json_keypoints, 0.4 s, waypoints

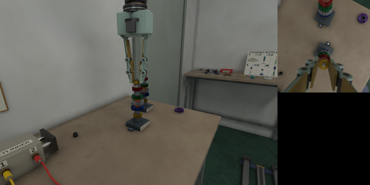R 627 -436 227, 0 0 -100, -95 -32 0, 28. Camera 266 49 351, 56 -77 -30, -81 -58 -2
{"arm": {"points": [626.7, -435.7, 346.9, 649.6, -427.9, 226.9, 603.8, -443.2, 226.8]}}

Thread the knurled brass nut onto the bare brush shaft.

{"arm": {"points": [627.8, -435.0, 344.8, 637.4, -438.3, 224.8, 618.4, -431.7, 224.8]}}
